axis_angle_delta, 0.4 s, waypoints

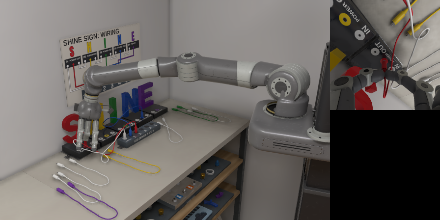R 864 56 74, 18 15 -97, -55 84 3, 0, tips 0 -13 159, 30 126 155, 0 9 161, -30 126 155. Base. Camera 57 1248 804, 31 -86 -40, -94 -34 -1

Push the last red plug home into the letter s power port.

position: 0.0 0.0 -1.5; rotation: -0.12 0.99 -0.09 0.1; thumb: 0.0 2.5 -1.9; index: 0.0 -0.9 0.8; middle: 0.0 -3.7 -3.2; ring: 0.0 -0.9 0.8
base: 0.0 0.0 0.0
